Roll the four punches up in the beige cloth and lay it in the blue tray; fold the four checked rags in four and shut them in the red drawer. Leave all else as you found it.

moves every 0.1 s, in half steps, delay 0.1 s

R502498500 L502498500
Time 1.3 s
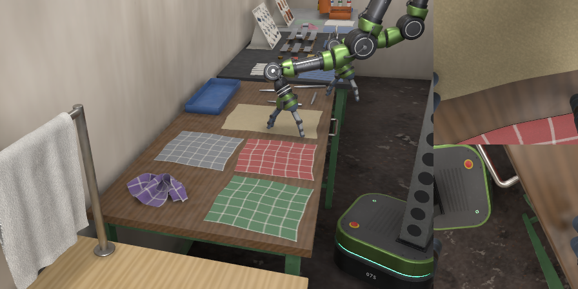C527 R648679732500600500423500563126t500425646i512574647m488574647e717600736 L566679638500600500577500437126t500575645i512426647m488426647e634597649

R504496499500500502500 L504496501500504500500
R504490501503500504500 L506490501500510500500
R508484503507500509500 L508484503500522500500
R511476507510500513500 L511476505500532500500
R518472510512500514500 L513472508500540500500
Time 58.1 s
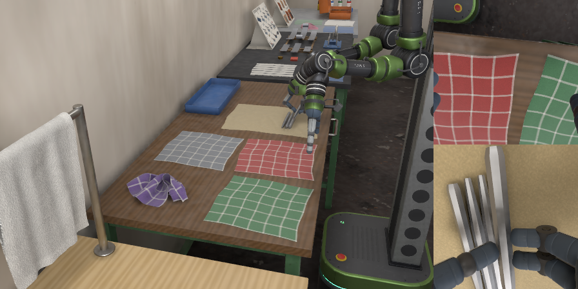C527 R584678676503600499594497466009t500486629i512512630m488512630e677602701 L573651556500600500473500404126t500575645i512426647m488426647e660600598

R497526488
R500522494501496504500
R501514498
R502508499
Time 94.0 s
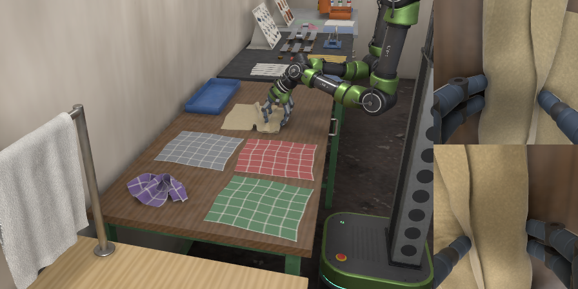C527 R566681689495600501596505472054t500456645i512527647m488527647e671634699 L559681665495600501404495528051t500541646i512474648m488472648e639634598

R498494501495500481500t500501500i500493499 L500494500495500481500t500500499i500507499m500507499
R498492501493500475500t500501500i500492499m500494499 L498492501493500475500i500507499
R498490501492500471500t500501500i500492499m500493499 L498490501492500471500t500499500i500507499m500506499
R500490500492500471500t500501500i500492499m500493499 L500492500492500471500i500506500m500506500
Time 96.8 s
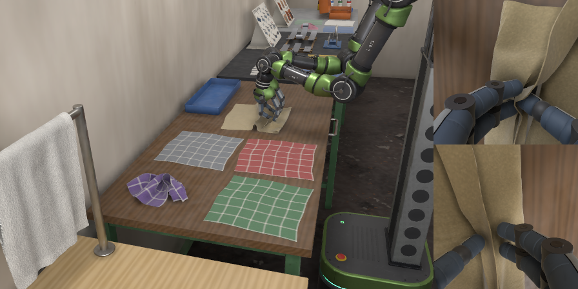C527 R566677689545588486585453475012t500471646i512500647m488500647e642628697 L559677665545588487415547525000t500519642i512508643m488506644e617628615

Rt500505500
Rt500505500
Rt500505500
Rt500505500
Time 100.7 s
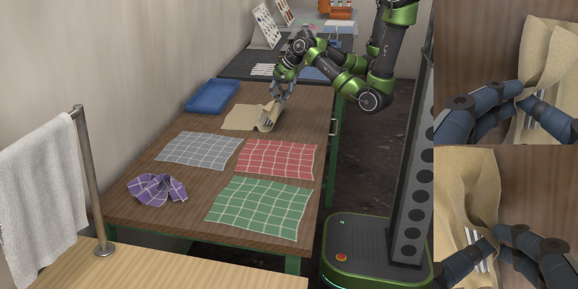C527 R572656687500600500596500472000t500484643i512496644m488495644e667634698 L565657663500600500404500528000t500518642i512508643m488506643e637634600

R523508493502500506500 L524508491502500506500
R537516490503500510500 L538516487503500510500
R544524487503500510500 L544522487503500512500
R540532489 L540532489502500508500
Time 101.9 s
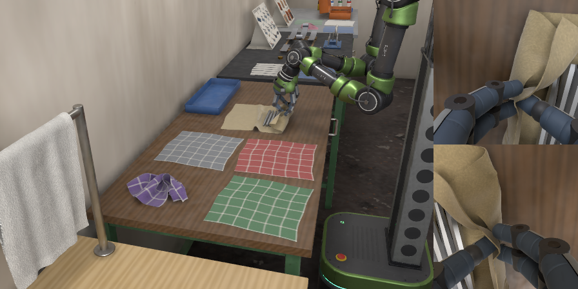C527 R577670686521598494594478473000t500484643i512496644m488495644e667634698 L570671662521598494406522528000t500518642i512508643m488506643e636633600

R451512516485500454500t500522489 L448512515485500454500
R445512518485502454500 L444512516485500454500
R443514518486502456500 L442514516486500456500
R443514518489500460500 L444514516489500460500
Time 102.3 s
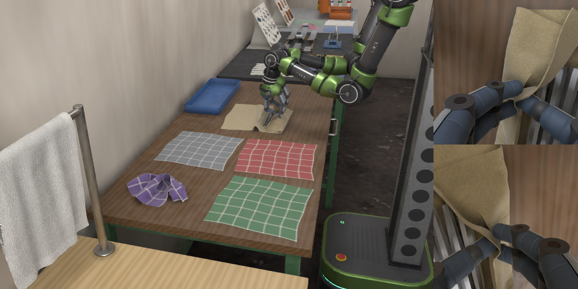C527 R570673688544589486585454475000t500484643i512496644m488495644e648630697 L563673664544589486415546525000t500518642i512508643m488506643e622630612

R447516517490500463500 L446514513490498463500
R454514515491500469500 L453514511491498469500
R465512510493500477500 L465512508493500477500
R479506506496500487500 L478506504496500487500
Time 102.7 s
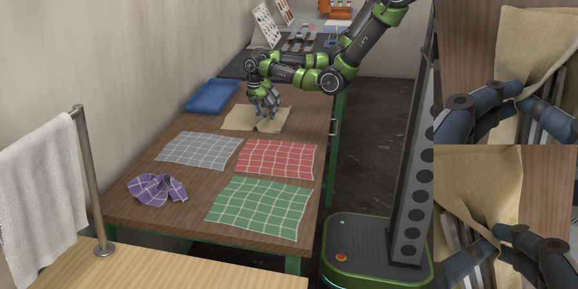C527 R562675690561577482574437478000t500484643i512496644m488495644e630623698 L555675666561577482426563522000t500518642i512508643m488506643e606622621

hold
R499498502499500498500 L498500501
hold
hold
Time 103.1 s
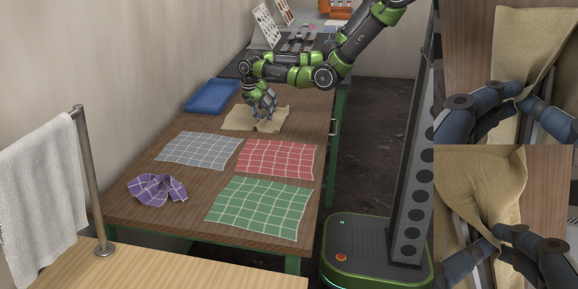C527 R560676691564574481571433479000t500484643i512496644m488495644e624620699 L553676666564574481429567521000t500518642i512508643m488506643e601618624

hold
hold
hold
hold
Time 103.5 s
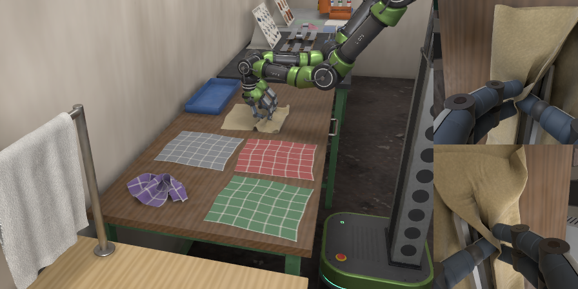C527 R560676691564574481571433479000t500484643i512496644m488495644e624620699 L553676667564575481428567521000t500518642i512508643m488506643e601618624

hold
hold
hold
R502500499
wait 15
R496498501 L496498499
R490498503 L490498501
R487500506 L486500502
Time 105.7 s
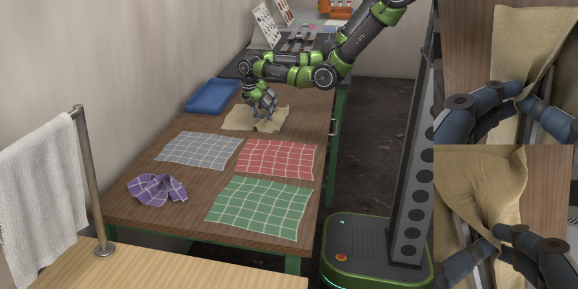C527 R560676691564574481571433479000t500484643i512496644m488495644e624620699 L553676667564575481428567521000t500518642i512508643m488506643e601618624

R485500506 L485500504
hold
hold
hold
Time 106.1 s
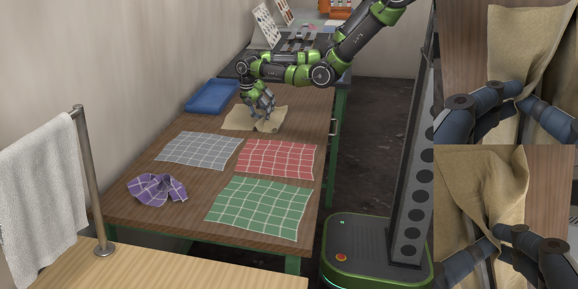C527 R558676692564574481571433479000t500484643i512496644m488495644e621618699 L550676667564574481429567521000t500518642i512508643m488506643e598616625

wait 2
Rt500519492i500488493m500489493 Lt500483493i500508494m500509493
Rt500508498i500505499m500506499 Lt500492499i500492501m500493500
Rt500498502i500520502m500516502 Lt500501503i500476504m500478503
Rt500494503i500523502m500524503 Lt500504503i500478503m500476503
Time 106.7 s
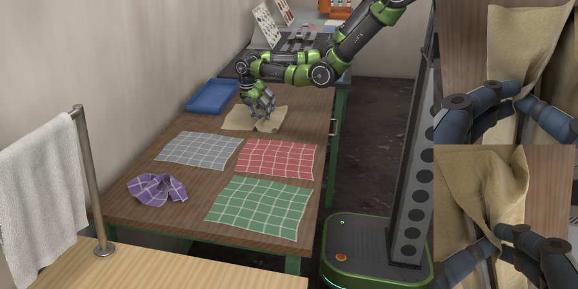C527 R557676692564574481571433479000t500486643i512499645m488498644e621618699 L550676667564575481428567521000t500516642i512504643m488502643e598616625

Rt500491503i500522502m500524502 Lt500507504i500476503m500477503
Rt500495501i500511501m500514501 Lt500504501i500488501m500489501
Ri500504500m500505500
Rt500499500 Li500499500
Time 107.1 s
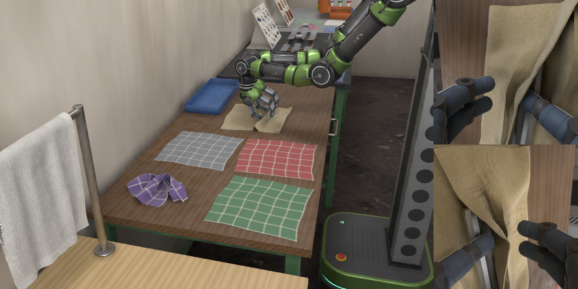C527 R557676692564574481571433479024t500480645i512521647m488521646e621618699 L550676667564575481428567521024t500521646i512480647m488479647e598616625

Ri500499500 Lm500501500
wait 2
R496496501501500504500t500495500i500503500m500503500 L496494501501500504500t500503500i500497500m500497500
R492490502503500510500 L490490503503500510500
R483484505505500517500t500494501 L483482505504500515500
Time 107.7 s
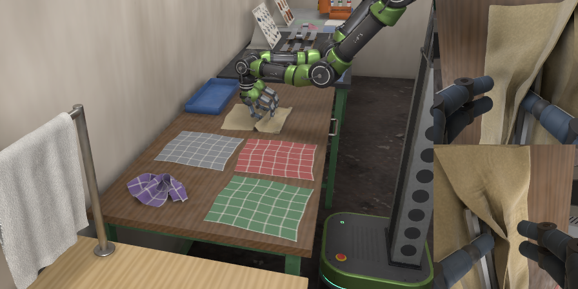C527 R557676692564575481571433479024t500479645i512520647m488521646e621618699 L550676667564575481428566521024t500521645i512479647m488480646e598616625

R475478507507500523500 L475478507506500521500i500499500
R467474509508500527500t500500501 L467474509508500527500
R462472513509500531500t500502500 L461472509509500531500
R459472516510500537500 L456472506510500537500
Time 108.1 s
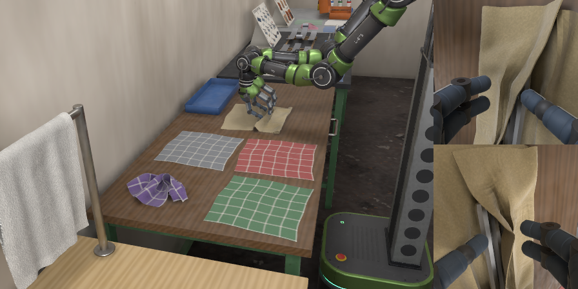C527 R553673693554582484579443477032t500474646i512523647m488523646e623619699 L545673669555582483421557523029t500524645i512477647m488477647e600618624

R454470521511500540500 L449470504512500542500
R452470528514500544500 L444472501514500544500
R450472535515500546500 L439474499515500546500
R445480541515500546500 L431480499513500544500
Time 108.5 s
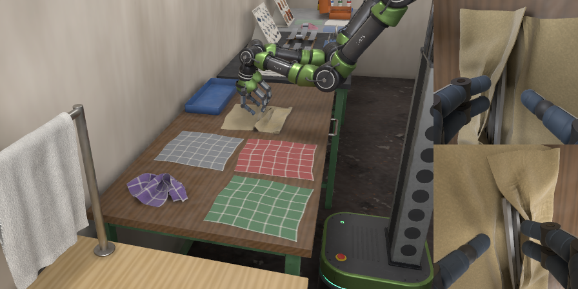C527 R546670696539591488588459474030t500476646i512523647m488523646e626621699 L538670670539591488412540526030t500524645i512477647m488477647e603620622

R438490547513500544500 L425490498513500544500
R430502553511500540500 L415502501512500542500
R425512557511500538500 L409512503511500540500
R430518555509500533500 L416518503509500533500
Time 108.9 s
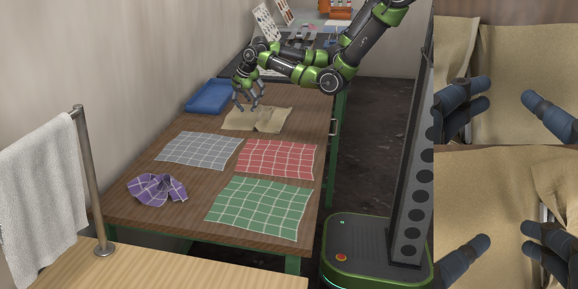C527 R536668703517598495594482472030t500476646i512523647m488523646e629623700 L527668670517598495406518528030t500524645i512477647m488477647e605621620

R441518548508500527500 L428516504508500527500
R461512532505500519500 L453512503
hold
L492502500502500506500
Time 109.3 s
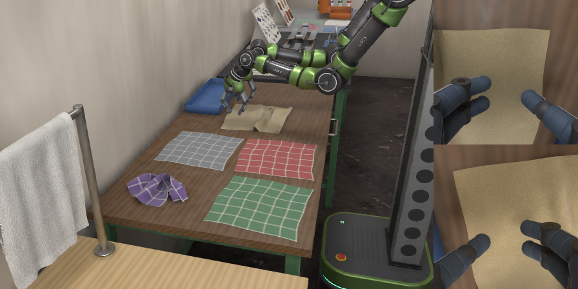C527 R526671711502600499596498472030t500476646i512523647m488523646e628622702 L514671671502600499404502528030t500524645i512477647m488477647e603621619

hold
hold
hold
R496510501 L498508501
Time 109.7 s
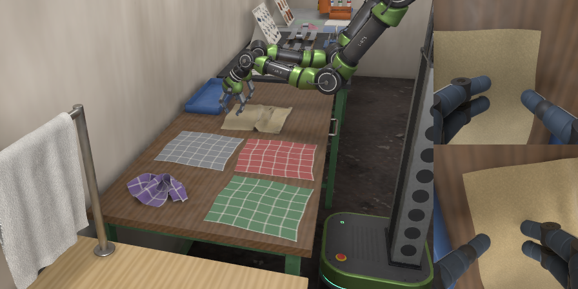C527 R525671712500600500596500472030t500476646i512523647m488523646e628622702 L513671671500600500404500528030t500524645i512477647m488477647e603621619

R488520503 L492520502
R481534505 L487532504
R477540507 L483542505
R481544505 L487544504
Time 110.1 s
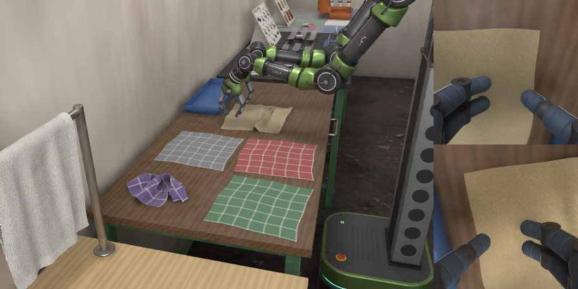C527 R523673712500600500596500472030t500476646i512523647m488523646e627622702 L512673671500600500404500528030t500524645i512477647m488477647e602620620

R487540504 L492540502
R496534501 L498532501
R500528500 L501526498
R502518499 L501520498
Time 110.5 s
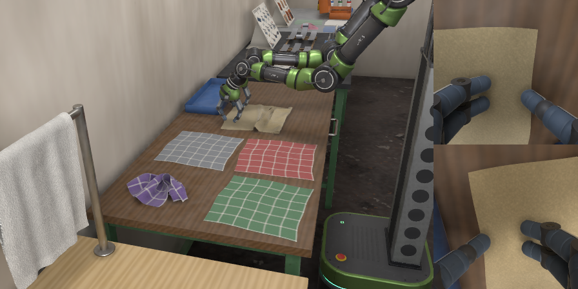C527 R521680713500600500596500472030t500476646i512523647m488523646e624620702 L510680672500600500404500528030t500524645i512477647m488477647e600619621

R502514499
L502508499
hold
hold
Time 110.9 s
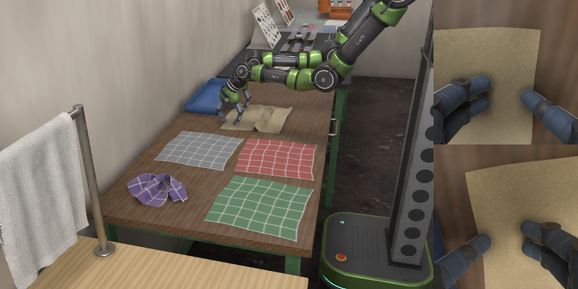C527 R521682713499600500596501472030t500476646i512523646m488523646e624620702 L510682672499600500404499528029t500524645i512477646m488477646e600619621

Rt500499500
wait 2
R504506499t500504500i500496500m500496500 L504504499t500496500i500505500m500504500
R506506498 L506504498
R508504498m500496500 L508504498m500504500
R510504497t500504500i500496500m500496500 L510504497t500496500i500504500m500504500
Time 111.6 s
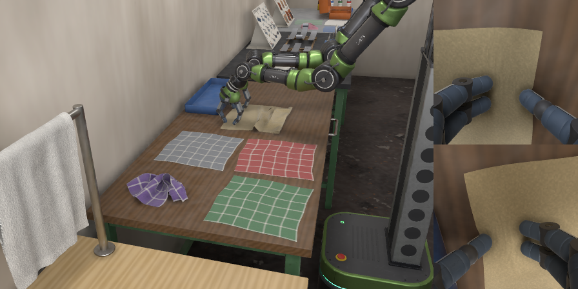C527 R521682713499600500596501472026t500478645i512521646m488521646e624620702 L510682672499600500404499528025t500522645i512480646m488479646e600619621

R512504497t500504500i500496500m500496500 L509504495t500496500i500504500m500504500
R512504497t500504500m500496500 L511504495i500504500m500504500
R512504497t500504500i500496500m500496500 Lt500496500i500504500m500504500
R510504497t500504500i500496500m500496500 L510504497t500496501i500504501m500504501
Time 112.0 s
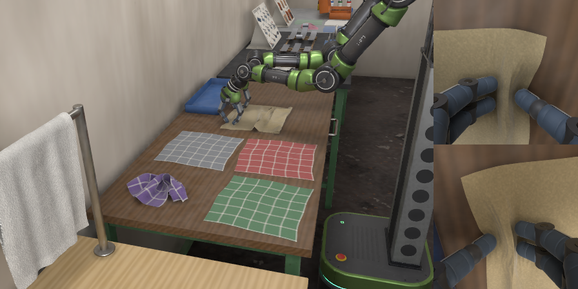C527 R521682713499600500596501472017t500483645i512517646m488517646e625621702 L511682672499600500404499528016t500517645i512484646m488483646e601619620

Rt500504500m500496500 L508504498i500504501m500504501
Rt500504501i500496501m500496501 Lt500496500i500504500m500504500
R506504498t500504501i500496501m500496501 Lt500495500i500505500m500505500
Rt500504500i500496500m500496500 Lt500495500i500506500m500505500
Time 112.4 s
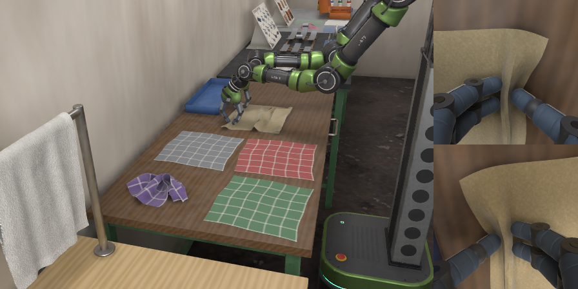C527 R522682712499600500596501472009t500487645i512513646m488513646e626621702 L511682671499600500404499528008t500514646i512488647m488488647e602620620

Rt500505500i500495500m500494500 Lt500496500m500505500
Rt500505500i500495500m500494500 Lt500496500i500505500m500505500
Rt500504500i500495500m500495500 Lt500496500i500505500m500505500
R504506499t500505500i500495500m500494500 Lt500496500i500506500m500505500
